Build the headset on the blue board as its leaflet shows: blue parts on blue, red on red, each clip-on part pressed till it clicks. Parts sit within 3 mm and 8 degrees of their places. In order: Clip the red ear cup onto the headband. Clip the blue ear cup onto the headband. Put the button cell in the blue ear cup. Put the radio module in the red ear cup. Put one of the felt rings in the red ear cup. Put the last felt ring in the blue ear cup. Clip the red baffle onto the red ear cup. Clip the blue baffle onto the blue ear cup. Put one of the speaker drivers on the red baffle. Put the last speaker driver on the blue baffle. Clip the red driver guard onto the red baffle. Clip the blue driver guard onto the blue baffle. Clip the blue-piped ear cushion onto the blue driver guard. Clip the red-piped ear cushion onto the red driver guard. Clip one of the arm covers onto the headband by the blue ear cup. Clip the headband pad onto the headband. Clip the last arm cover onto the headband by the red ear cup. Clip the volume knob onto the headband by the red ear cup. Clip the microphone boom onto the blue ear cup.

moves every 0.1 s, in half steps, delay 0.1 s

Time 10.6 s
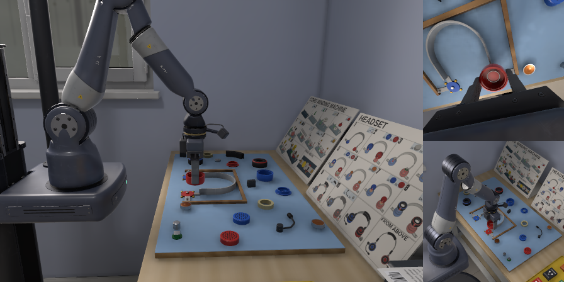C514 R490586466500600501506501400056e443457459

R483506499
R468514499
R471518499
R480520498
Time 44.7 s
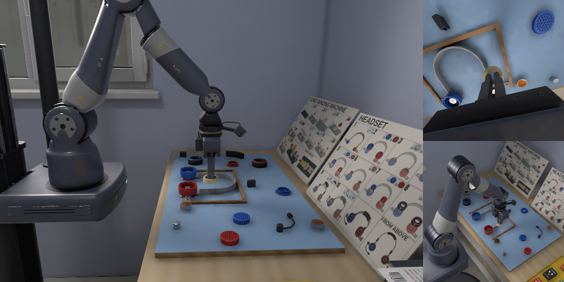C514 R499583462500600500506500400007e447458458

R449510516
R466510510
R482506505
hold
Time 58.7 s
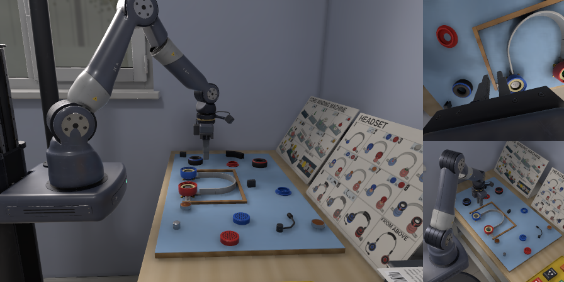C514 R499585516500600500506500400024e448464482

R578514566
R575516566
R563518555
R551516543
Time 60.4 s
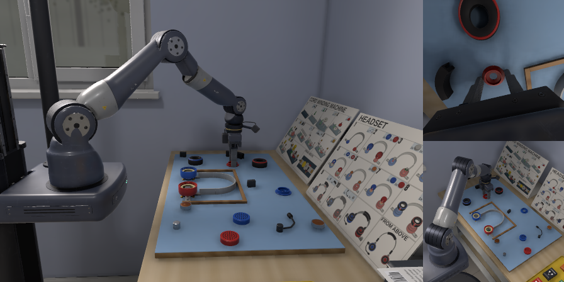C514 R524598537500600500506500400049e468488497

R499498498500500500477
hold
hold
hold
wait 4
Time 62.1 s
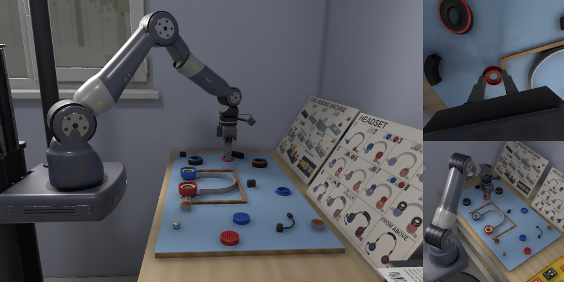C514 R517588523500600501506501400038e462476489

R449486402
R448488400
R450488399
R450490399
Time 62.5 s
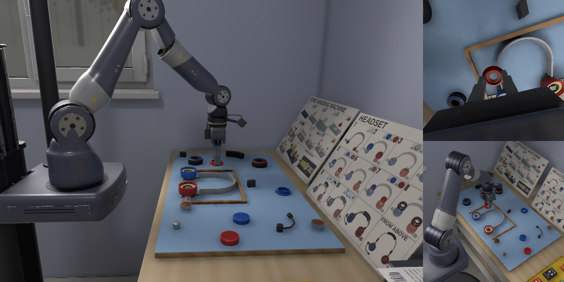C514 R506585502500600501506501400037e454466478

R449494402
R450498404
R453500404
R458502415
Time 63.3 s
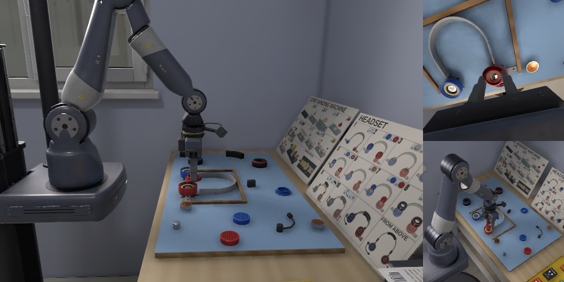C514 R489586467500600500506500400037e442456460

hold
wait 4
R500500500
hold
R500500500
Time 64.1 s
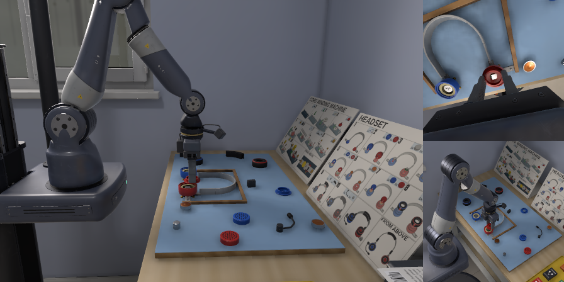C514 R488586466500600500506500400037e442456459

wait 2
R490504499
R482508497
R483510499
R490510499
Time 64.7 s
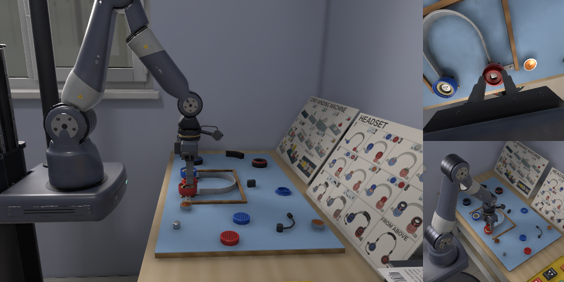C514 R486587466500600500506500400037e442456459

R494512499
R497512499
R499512498
R499512498
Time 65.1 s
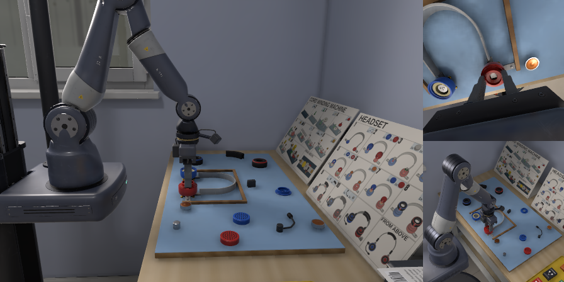C514 R485590466500600500506500400037e444457460

R499514498
R499518498
hold
R500516500
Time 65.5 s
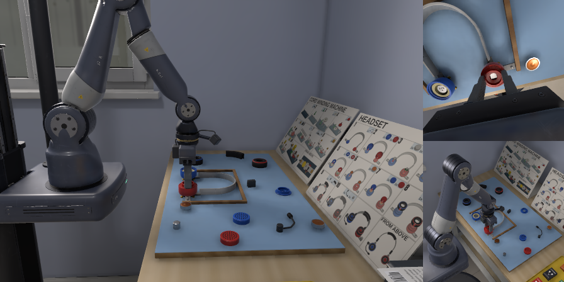C514 R485590466500600500506500400037e445457460

R500516500
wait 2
R500508500
R500502500500500500510
R500502500500500500509
hold
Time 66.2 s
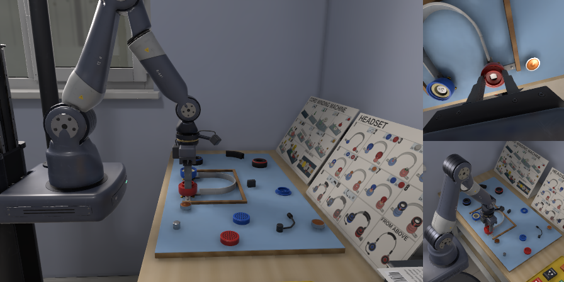C514 R485591466500600500506500400044e445457460

R499500498
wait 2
R499474498
R506452498
R540456503
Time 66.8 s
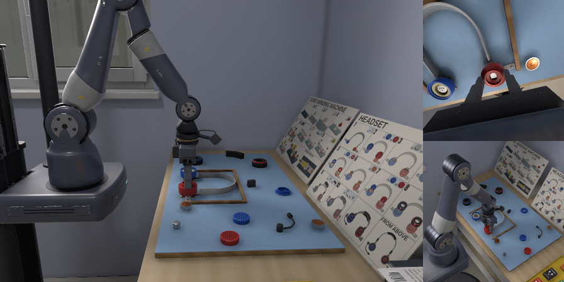C514 R485589466500600500506500400046e443456460

R575474506501500502503
R597492507
R601500506
R600506508
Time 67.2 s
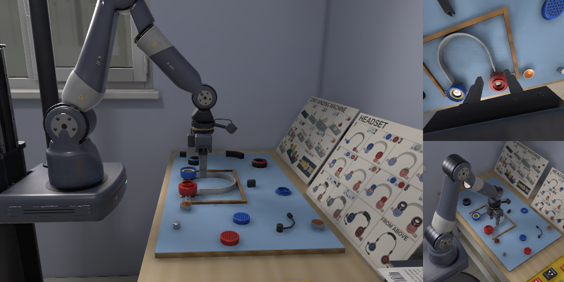C514 R499582467499600501506501400049e446458460

R600508508
R599510506
R599510506501500497500
R600512508
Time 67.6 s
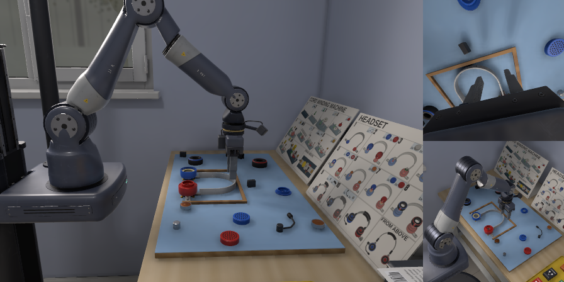C514 R521584469499600500506501400049e460467461

R598514509
R597516507
R594518506
R584518506
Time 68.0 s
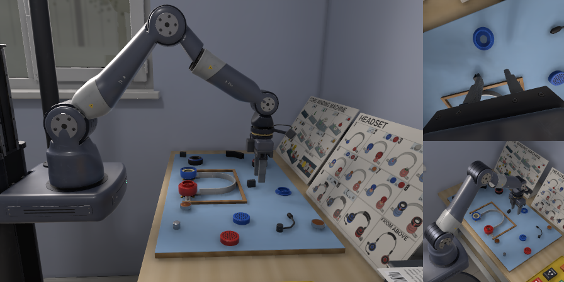C514 R542587471499600501506501400049e474479462

R565514506
R547512503
R532510501
R514504500
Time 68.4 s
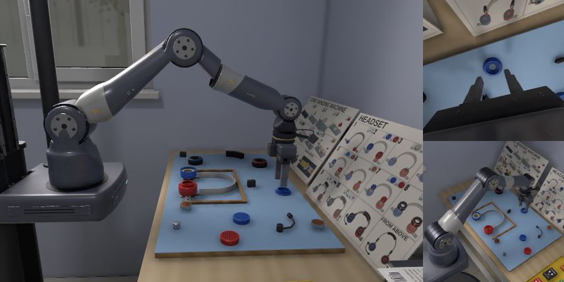C514 R558591472500600501506501400049e483492463

hold
hold
hold
hold
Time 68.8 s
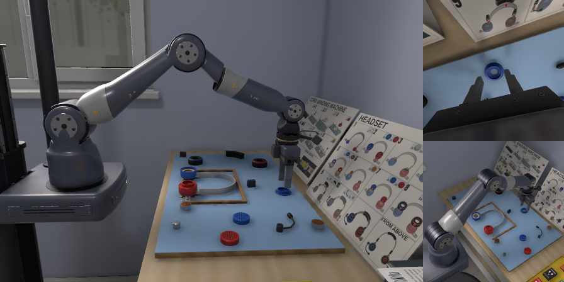C514 R560592472500600501506501400049e484494463

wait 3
R496514498
R496530498
R498530497
R499520498
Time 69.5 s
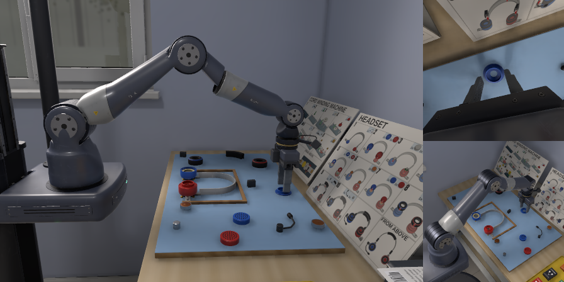C514 R559596472500600501506501400049e485495463

hold
hold
hold
R499498498500500500477
hold
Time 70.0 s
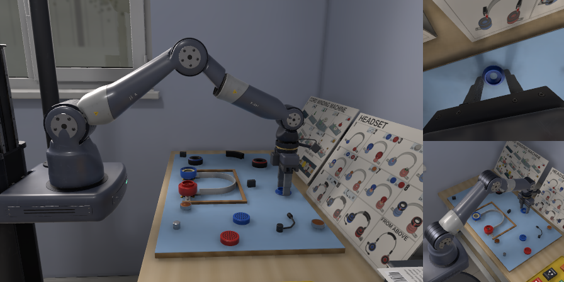C514 R559598472500600501506501400049e486496463

hold
hold
hold
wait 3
R497480499
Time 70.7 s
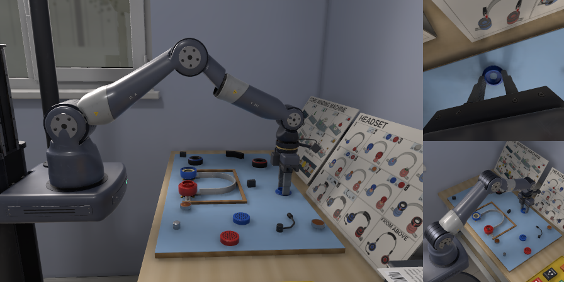C514 R559598472500600501506501400037e486497463

R492462503
R465456513
R433464526
R410470534
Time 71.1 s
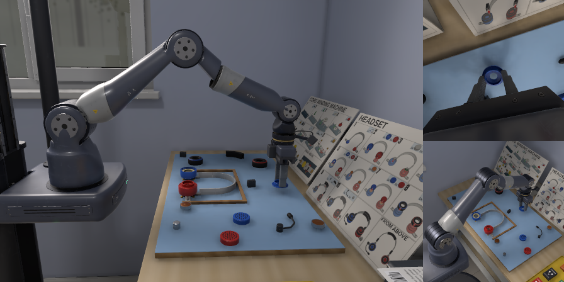C514 R555591474500600501506501400037e483491464

R401476537
R399482539
R399484539
R397486540
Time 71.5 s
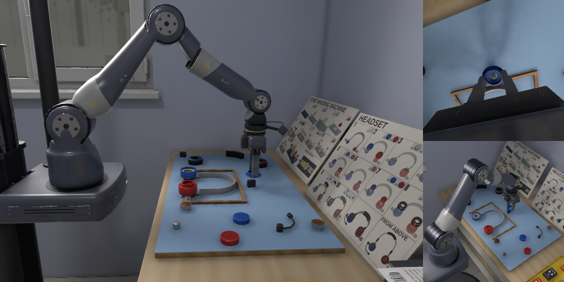C514 R534586482500600500506500400037e470476467

R397488540
R399492539
R397494540
R397496540
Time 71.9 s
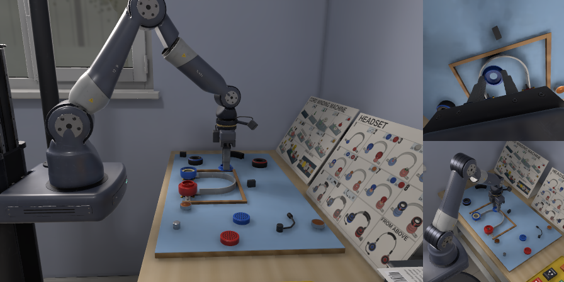C514 R512584491500600500506500400037e457466471

R400500540
R414502533
R429506526
R448508519
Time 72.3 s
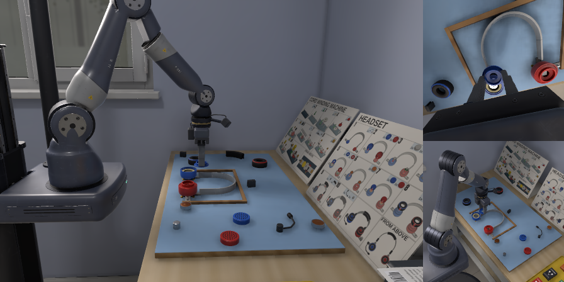C514 R492584499500600500506500400037e446460474

R467508512
R484504505
hold
R499498498
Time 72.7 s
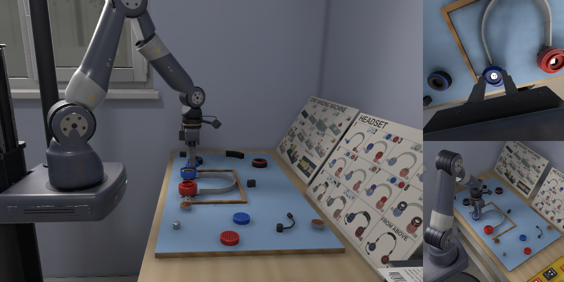C514 R486586502500600501506501400037e443459476

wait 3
R489504498
R481508496
R481510496
R489512498
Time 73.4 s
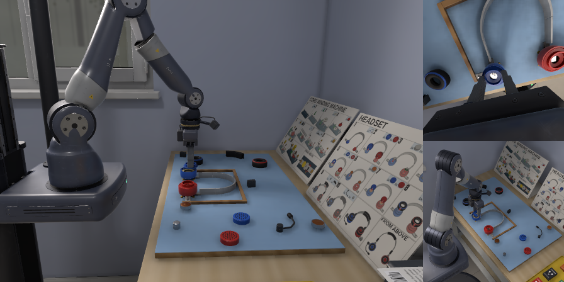C514 R484587502500600501506501400037e442459476

R494512499
R499510498
R499510498
R499512498
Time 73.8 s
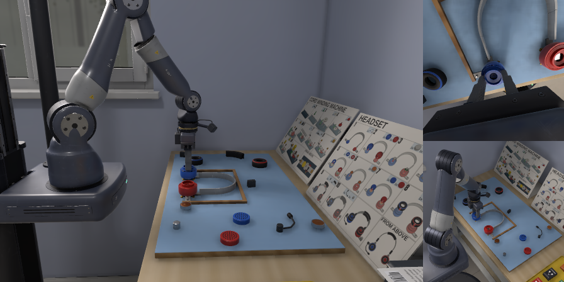C514 R483589501500600501506501400037e443459477

R499514498
R499518498
hold
hold
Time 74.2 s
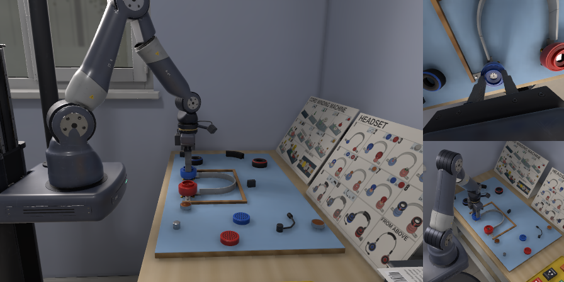C514 R482590501500600501506501400037e444460477

R499508498
R499502498500500500510
R499500498500500500509
hold
hold
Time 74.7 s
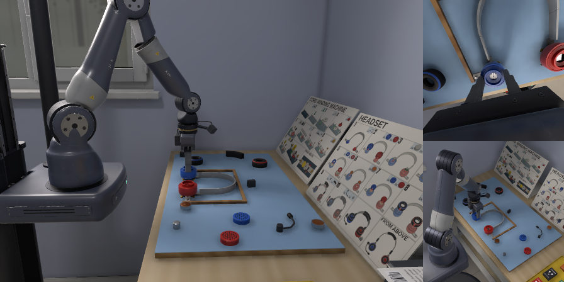C514 R482590501500600501506501400046e444460477

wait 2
R499480498
R504464495
R528466473
R554478447500500500496
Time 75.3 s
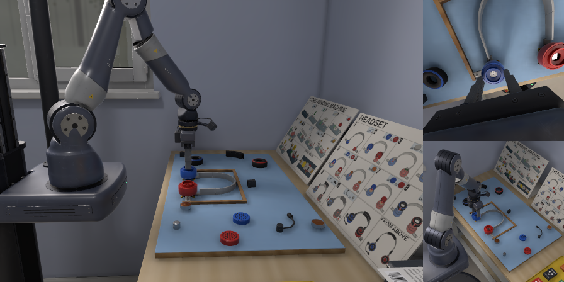C514 R483587501500600501506501400046e441458475

R572488430
R579494426
R583498421
R581500422
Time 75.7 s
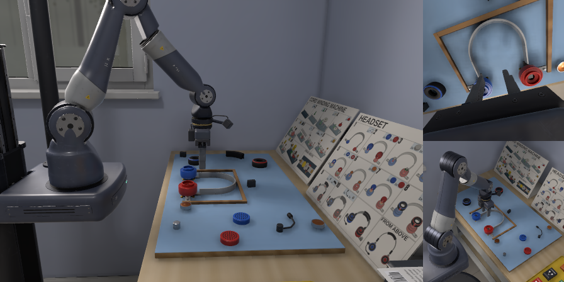C514 R497583488500600501506501400042e446459469

R583504421
R581504422
R581504422
R581504422
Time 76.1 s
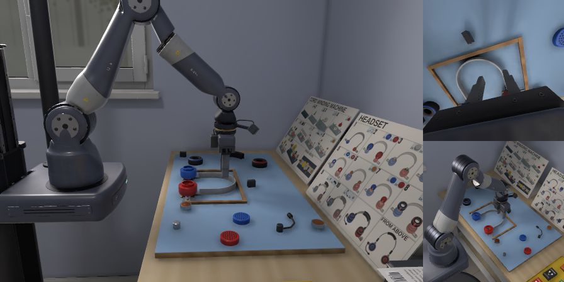C514 R515584471500600501506501400042e457464462

R581506422
R581508422
R579508423
R581508422
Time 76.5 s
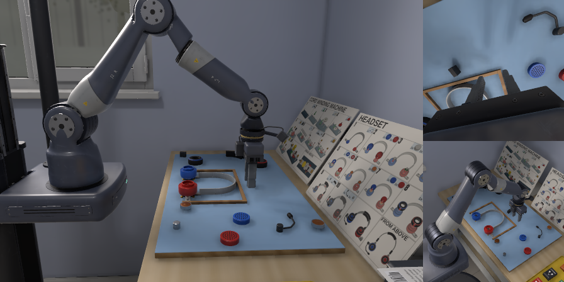C514 R533585455500600501506501400042e467472454

R579508423
R579510423
R580510425
R579512426
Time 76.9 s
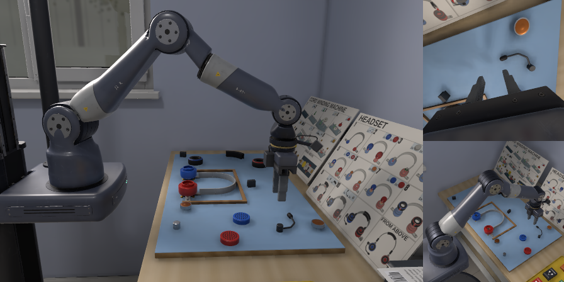C514 R550588438500600501506501400042e478485446

R568512435
R554512447
R538508464
R526506474
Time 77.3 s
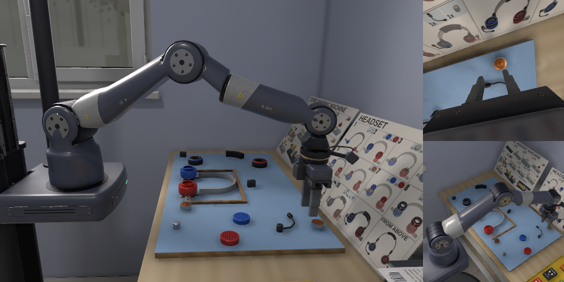C514 R565591424500600501506501400042e487501438

R513502487
hold
R500498500
hold
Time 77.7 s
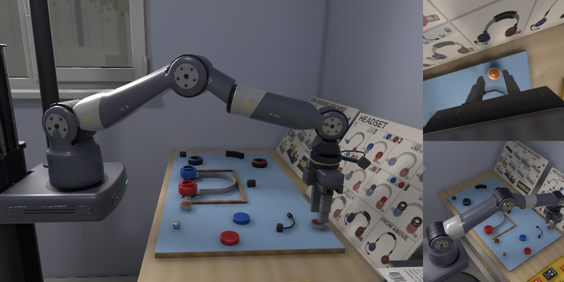C514 R569592420500600501506501400042e489507437

hold
R497510499
R496522498
R496524498
R496516498
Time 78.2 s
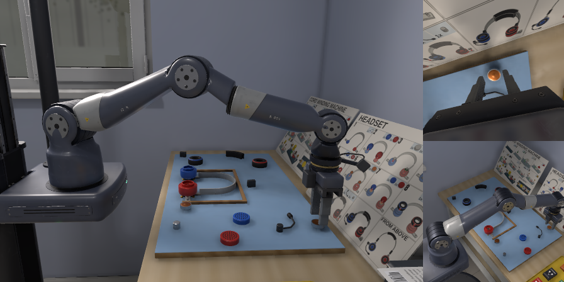C514 R569594420500600500506500400042e490508436

R497508499
hold
hold
R498498501500500500478
